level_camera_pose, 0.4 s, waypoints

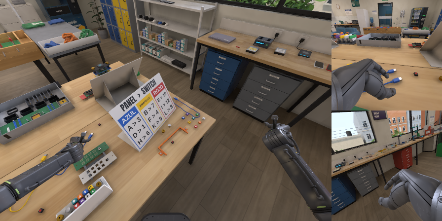R 512 519 377, 6 57 82, 100 0 -7, 12, tips 13 22 104, 13 57 105, 5 36 62, -8 34 56, -18 33 50. L -459 668 379, 18 77 61, 96 0 -27, 17, tips 13 -18 105, 13 -60 106, 5 -36 62, -8 -34 56, -18 -33 50. Base. Head 0 48. Camera 744, 0 75 67, 100 0 0
R628630344506557582600500493012t500500500i500500500m500500500r500500500l500500500 L385667345518577561596500473017t500500500i500500500m500500500r500500500l500500500 B500500500 E500500

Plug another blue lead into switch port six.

Rm500500499 L377672348512579561598500480017r500499500
